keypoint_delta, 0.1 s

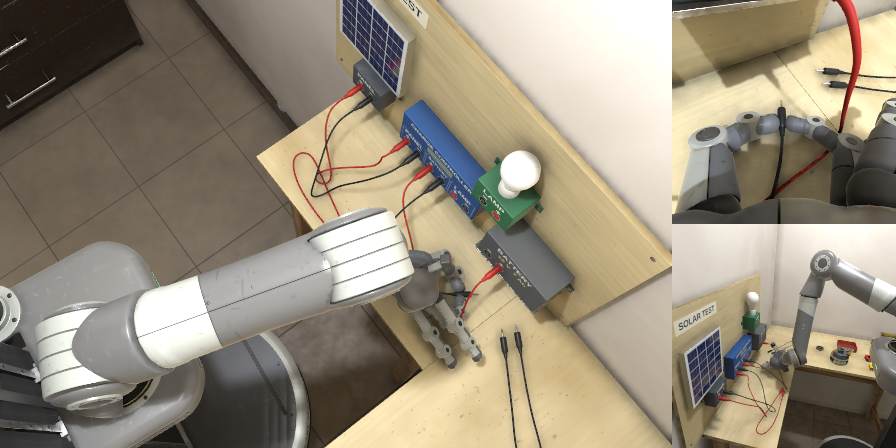R 238 1378 292, 78 62 -9, 0 -15 -99, 6, tips 0 -18 158, 30 124 157, 0 12 160, -30 124 157. Base. Camera 1388, 0 95 30, 100 0 0

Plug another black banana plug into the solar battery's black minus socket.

R500503499500499493500500505t500519488i500493506m500471479r500492506 B500500500
